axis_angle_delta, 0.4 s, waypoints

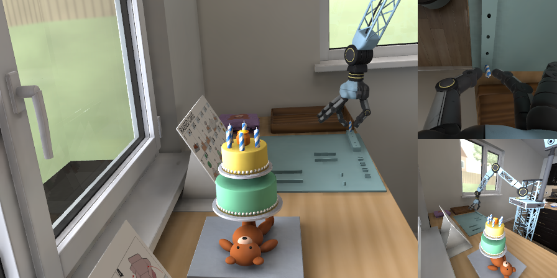R 662 -344 847, 9 3 -100, 93 35 9, 20, tips 0 -23 176, 30 123 159, 0 21 178, -30 125 157. Camera 235 1447 1398, 51 -81 -31, -86 -51 -9

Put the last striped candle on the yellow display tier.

position: 0.0 0.0 0.1; rotation: -0.37 -0.93 0.02 0.2; gripper: 1.5; thumb: 0.0 0.3 0.0; index: 0.0 0.2 -0.2; middle: 0.0 -0.4 0.0; ring: 0.0 0.1 -0.1
